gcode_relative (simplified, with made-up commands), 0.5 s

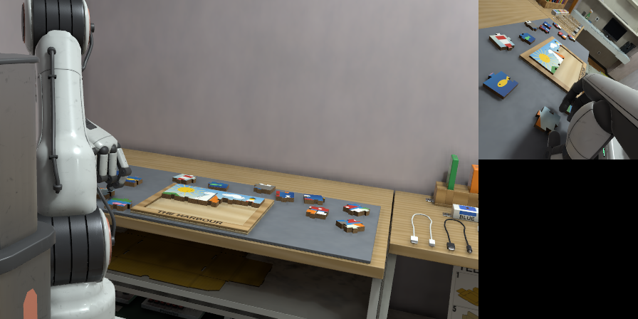R 501 216 28, 1 -2 -100, 2 -100 2, 27, tips 24 33 155, 24 101 157, 9 62 105, -14 57 94, -30 55 84. Base. Camera -592 -445 434, 93 27 -24, 29 -95 8

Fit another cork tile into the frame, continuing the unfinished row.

G91 G1 X-0.4 Y-0.8 Z-8.0 A0.0 B0.0 C0.0 S27.9
